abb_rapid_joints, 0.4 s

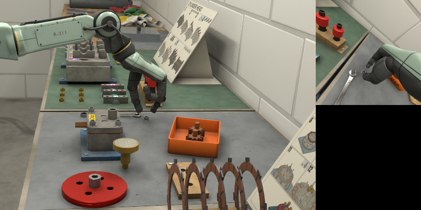R joints -44 15 84 -11 -64 19, 532 406 41, 0 0 -100, 89 45 0, 10, tips 19 36 149, 21 76 150, 8 53 90, -13 49 79. Torso joints 771. Camera 911 -761 452, -27 91 -31, 95 30 5
MoveAbsJ [-43.5,14.9,84.5,-11.2,-64.1,18.6], vmax, fine, tool0;
g_MoveTo 9.8;
Set_thumb [19.5,35.6,148.6];
Set_index [20.9,76.5,150.3];
Set_middle [7.8,52.6,89.6];
Set_ring [-13.4,48.5,79.3];
Set_torso [771.0];

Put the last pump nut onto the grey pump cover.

MoveAbsJ [-43.5,14.8,82.9,-11.2,-62.4,18.6], vmax, fine, tool0;
g_MoveTo 9.9;
Set_thumb [19.7,35.9,148.6];
Set_index [20.8,76.8,150.4];
Set_middle [8.0,52.2,88.9];
